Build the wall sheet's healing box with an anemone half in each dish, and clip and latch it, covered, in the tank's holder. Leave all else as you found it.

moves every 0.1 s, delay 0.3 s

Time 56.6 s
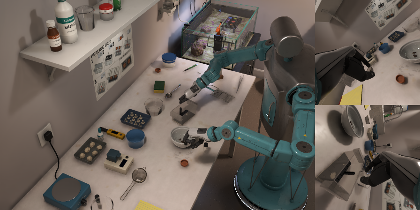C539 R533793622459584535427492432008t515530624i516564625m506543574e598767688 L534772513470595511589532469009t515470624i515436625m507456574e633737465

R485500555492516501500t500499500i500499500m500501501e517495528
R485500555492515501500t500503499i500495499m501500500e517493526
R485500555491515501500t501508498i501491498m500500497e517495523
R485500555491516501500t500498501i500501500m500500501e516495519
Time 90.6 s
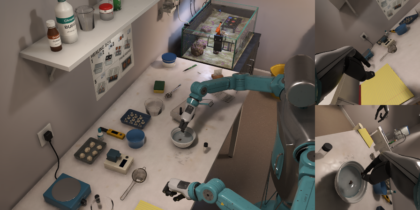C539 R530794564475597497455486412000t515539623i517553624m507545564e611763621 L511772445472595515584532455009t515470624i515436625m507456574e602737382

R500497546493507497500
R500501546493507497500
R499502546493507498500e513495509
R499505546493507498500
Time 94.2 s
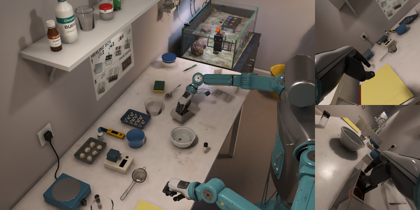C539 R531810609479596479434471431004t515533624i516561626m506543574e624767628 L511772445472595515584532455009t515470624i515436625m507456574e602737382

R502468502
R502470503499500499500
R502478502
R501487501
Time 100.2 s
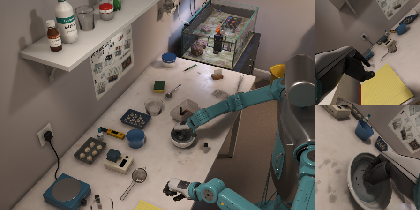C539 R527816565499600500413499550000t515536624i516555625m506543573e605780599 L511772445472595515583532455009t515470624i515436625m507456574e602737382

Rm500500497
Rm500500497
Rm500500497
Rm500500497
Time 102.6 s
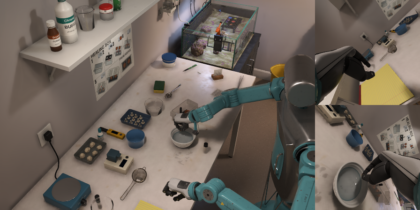C539 R527795565499597526413487548000t515538623i517552624m507545564e595770595 L511772445472595515584532455009t515470624i515436625m507456574e602737382

R502497508499495499500
R503494515497490497500
R504492522496487496500
R505491525495484496500
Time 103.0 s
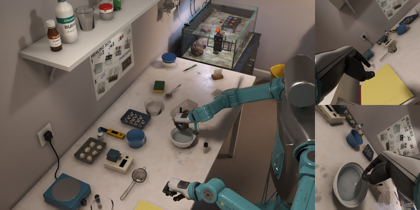C539 R527795565499597526413487547000t515538623i517552624m507545564e595770595 L511772445472595515584532455009t515470624i515436625m507456574e602737382

R506492526495483496500
R506494526496483495500
R506497526497483494500
R506498526497483494500
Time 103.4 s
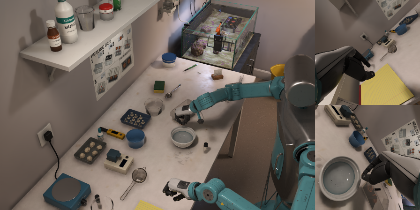C539 R530791575500598519403495525000t515538623i517552624m507545564e603768610 L511772445472595515583532455009t515470624i515436625m507456574e602737382

R506499526497483494500e518488524
R505500526497483494500
R505500526497483494500
R505500525498483494500
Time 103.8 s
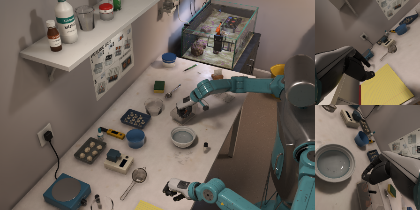C539 R533790585504599516400503503000t515538623i517552624m507545564e609765618 L511772445472595515583532455009t515470624i515436625m507456574e602737382

R505500525498484494500
R505500525498484493500
R505500526498483493500
R506501526498483494500
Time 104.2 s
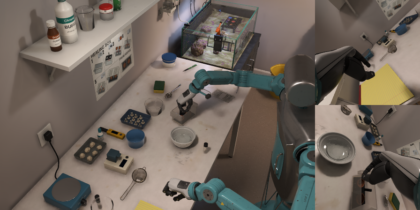C539 R535790597509599513404513475000t515538623i517552624m507545564e616760627 L511772445472595515584532455009t515470624i515436625m507456574e602737382

R506503525499483494500
R505504525501483494500
R505505524501483494500
R506506523502483494500
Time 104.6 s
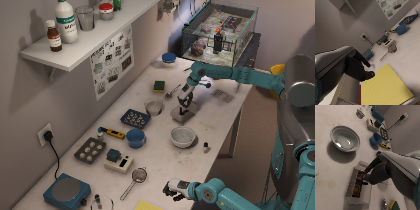C539 R538791608515598514415520451000t515538623i517552624m507545564e618757629 L511772445472595515584532455009t515470624i515436625m507456574e602737382

R504505518502487495500
R503504512501491496500
R501502506
hold
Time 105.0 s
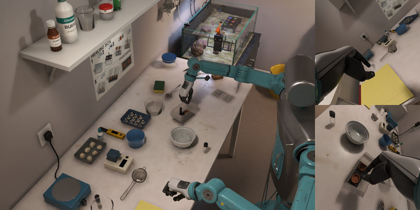C539 R541793617519596519429527435000t515538623i517552624m507545564e616755628 L511772445472595515584532455009t515470624i515436625m507456574e602737382

R500500500
hold
hold
hold
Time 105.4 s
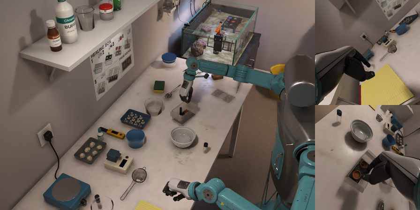C539 R541794620520596520434529431000t515538623i517552624m507545564e614754627 L511772445472595515584532455009t515470624i515436625m507456574e602737382

hold
R500505500
R501511501
R501520501
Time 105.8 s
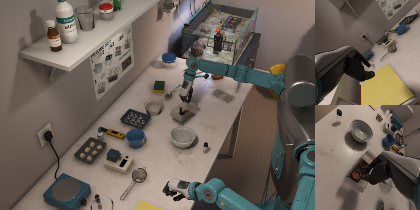C539 R541794620520596521434529431000t515538623i517552624m507545564e614754627 L511772445472595515584532455009t515470624i515436625m507456574e602737382

R500526500
R500528499
R500525500
R500518500
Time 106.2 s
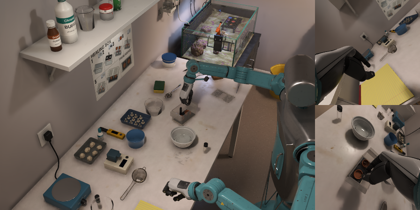C539 R541801620521596521434529431000t515538623i517552624m507545564e615758627 L511772445472595515584532455009t515470624i515436625m507456574e602737382

R500512500
R500507500
R500505500
hold
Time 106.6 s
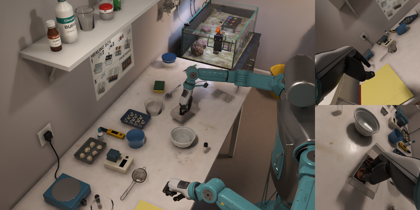C539 R541810620521596521434529431000t515538623i517552624m507545564e616761626 L511772445472595515584532455009t515470624i515436625m507456574e602737382

hold
hold
Rt500502500i500499500m500500501
Rt500499500i499503500m500499504
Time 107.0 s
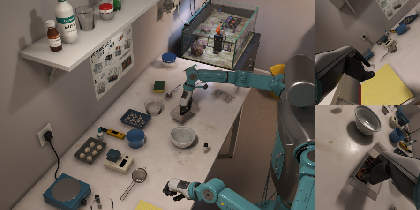C539 R541811620520596521434529431000t515538623i517552624m507545564e616761626 L511772445472595515584532455009t515470624i515436625m507456574e602737382

Rt500496501i499507501
Rt500495501i499508501m500499508
hold
Rm500500505
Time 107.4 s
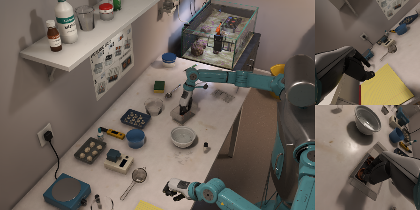C539 R541811620520596521434529431000t515537623i516555624m507544568e616761626 L511772445472595515584532455009t515470624i515436625m507456574e602737382

R500496500
R499490500t500499500
R498479499
R498465498
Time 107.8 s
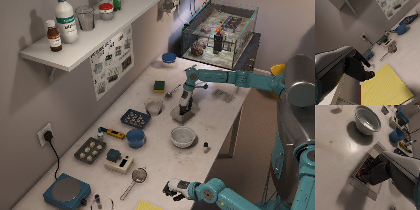C539 R541811620520596521434529431004t515534624i516561625m507543574e616761626 L511772445472595515584532455009t515470624i515436625m507456574e602737382

R499456498
R498452498e493478503
R498457498
R499468498
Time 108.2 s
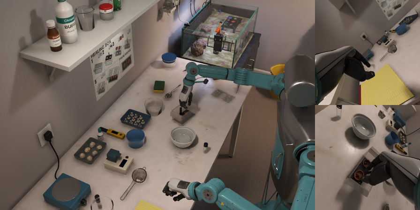C539 R541797619520596521434529431004t515533624i516561625m507543574e614756627 L511772445472595515584532455009t515470624i515436625m507456574e602737382

R499482499
R499492500
hold
hold
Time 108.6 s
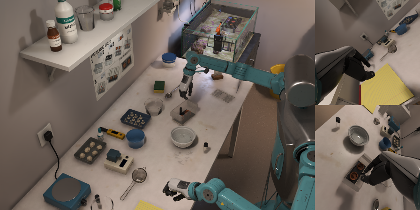C539 R540783619520596521433529431004t515533624i516561625m507543574e612750627 L511772445472595515584532455009t515470624i515436625m507456574e602737382

hold
hold
B500498499
B499493497
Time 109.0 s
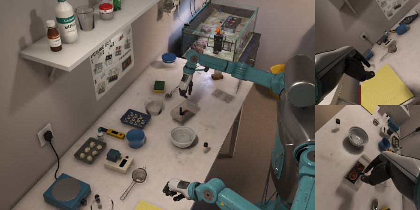C539 R540782619520596521434529431004t515533624i516561625m507543574e611750627 L511772445472595515584532455009t515470624i515436625m507456574e602737382

B499486493
B498479489
B497472486
B496466483
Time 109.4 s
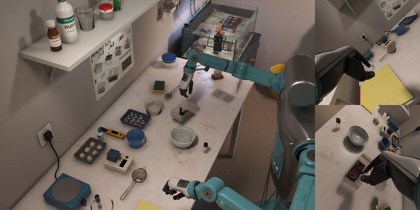C539 R541782621521596521433529432004t515533624i516561625m507543574e612750628 L511772448472595515583532455009t515470624i515436625m507456574e602737384

B495460479
B495454476
B494449474
B494444472
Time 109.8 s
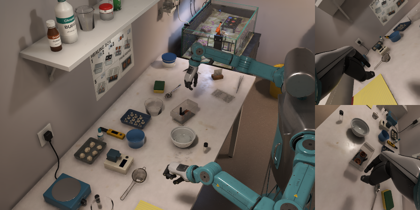C539 R551782640522596520430529435004t515533624i516561625m507543574e620750642 L512772469473595517581532451009t515470624i515436625m507456574e600737398

B493440470
B492437468
B492435466
B492433465
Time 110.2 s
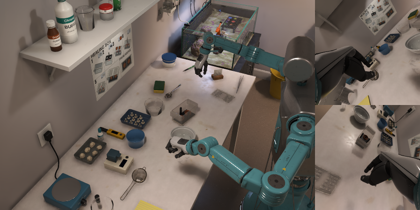C539 R569782673523596518425529441004t515533624i516561625m507543574e638750668 L516772506474595519576532444009t515470624i515436625m507456574e597737427

B491432465
B491431465
B491431465
B492432465
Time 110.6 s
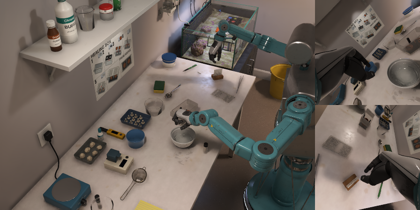C539 R600782717525596515418529451004t515533624i516561625m507543574e671750707 L527772557477595522569532435009t515470624i515436625m507456574e599737473

B492434466
B492437468
B492440469
B493444471
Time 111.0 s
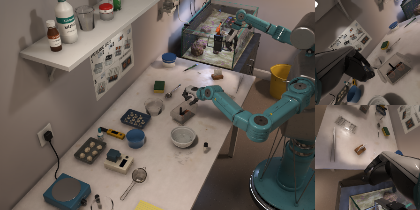C539 R632782754526596512413529460004t515533624i516561625m507543574e702750735 L543772603479595524562532428009t515470624i515436625m507456574e604737511

B494448473
B495453476
B496458478
B496464481
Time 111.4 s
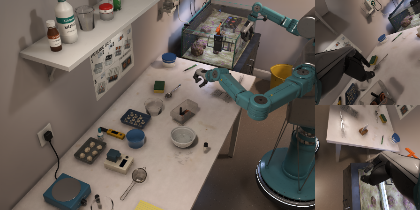C539 R663782781527596509410529468004t515533624i516561625m507543574e730750756 L560772639482595526555532423009t515470624i515436625m507456574e612737542

B497470485
B498477489
B498484492
B499491495
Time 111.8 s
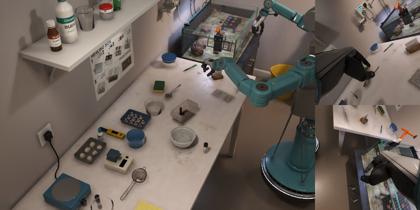C539 R682782796528596508408529473004t515533624i516561625m507543574e746750766 L571772660483595527550532420009t515470624i515436625m507456574e618737558

hold
hold
R497498499499503504500 L506505512497501502500t500502500i500498500
R496495500498506508500 L514510526493503505500t500503500i500497500
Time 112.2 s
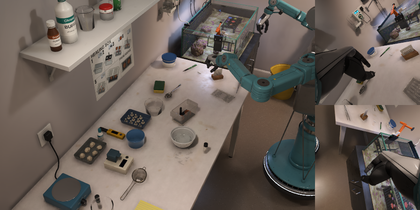C539 R690782801528596507408529475004t515533624i516561625m507543574e755750772 L576771668483595527549532419009t515470624i515436625m507456574e621737567

R494495501498509511500 L520514538490504507500
R492494500498511513500 L522517543489504508500
R492493498498511515500 L524518545488504509500
R492493498499511515500 L524518546487505509500e486503554
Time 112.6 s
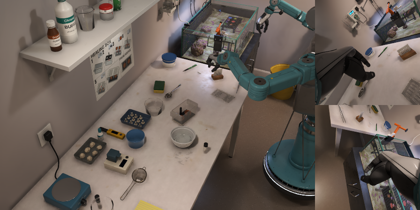C539 R688781801521598504404521480004t515533624i516561625m507543574e757750772 L580775674480596521545529415012t515472624i515434625m507456574e619738571

R492493499500511515500 L524517546487505508500
R492493499500511515500 L524517546487504508500
R492493499500511515500 L524518546487504507500
R492494498501512515500 L523517544488505507500
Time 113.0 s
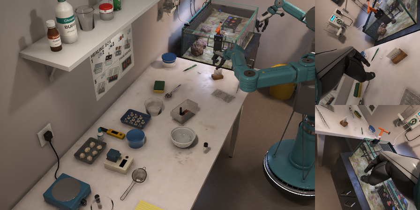C539 R683778800497600501400497499004t515533624i516561625m507543574e767755771 L591783696467594504535516408013t515473624i515434625m507456574e611741598

R492494498501512515500 L518513534491504505500
R491494498501511515500 L512508522494502504500
R491493497502511514500 L506504510497501502500
R492494497503510513500 L502502503
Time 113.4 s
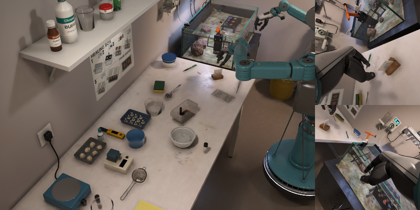C539 R678775800476597505404475516004t515533624i516561625m507543574e775758769 L600790713458590490528502404013t515473624i515434625m507456574e614743623

R493495498503508511500
R495497499502506508500
R498499499
hold
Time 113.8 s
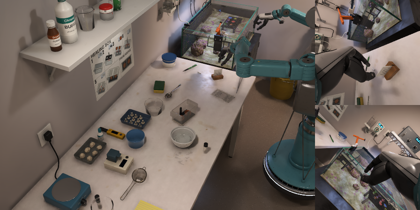C539 R674772799459590513414457528004t515533624i516561625m507543574e780760767 L602791715456589488527500404013t515473624i515434625m507456574e615743627

hold
hold
hold
hold
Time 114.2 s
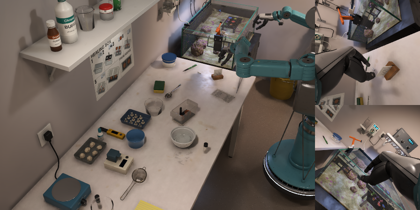C539 R674771799457589515416454529004t515533624i516561625m507543574e781761766 L602791715456589488527500404013t515473624i515434625m507456574e615743626

hold
hold
hold
R501500500 L498507500e501499501
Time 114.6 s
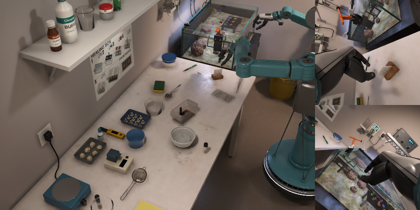C539 R674771799457589515416454529004t515533624i516561625m507543574e781761766 L602791715456589488527500404013t515473624i515434625m507456574e615743626

L495514500
L494519499500499500500
L494522499
L495520499
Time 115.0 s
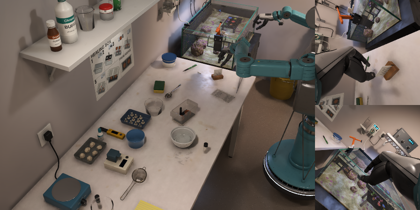C539 R674771799457589515416454529004t515533624i516561625m507543574e781761766 L601793715456589488527500404013t515473624i515434625m507456574e615743626

L496516499
L497511499
L498507499
hold
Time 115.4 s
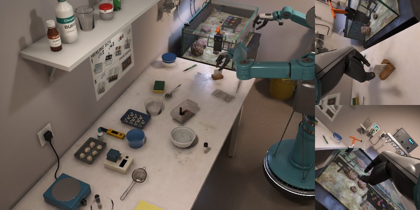C539 R674772799457589515416454529004t515533624i516561625m507543574e781761766 L599802715457589487528500404013t515473624i515434625m507456574e615747626

hold
L500500500
hold
hold
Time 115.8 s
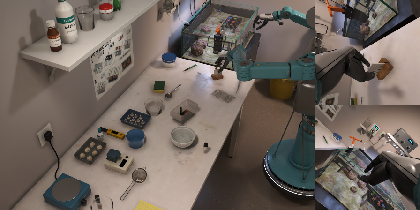C539 R674771799457589515416454529004t515533624i516561625m507543574e781761766 L598804715456589487528500404013t515473624i515434625m507456574e616749626

hold
hold
L501500501
hold
